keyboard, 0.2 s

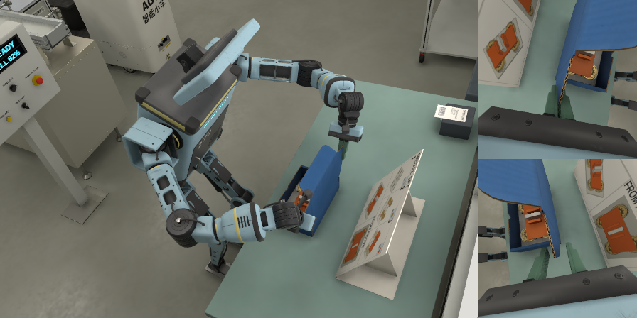R 15 1266 862, 28 84 47, 86 0 -51, 34. L 175 1271 1134, -21 90 -39, -88 0 47, 2. Base. Camera 1423, -12 73 67, 99 16 0

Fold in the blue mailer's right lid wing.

R> x34 L> x2
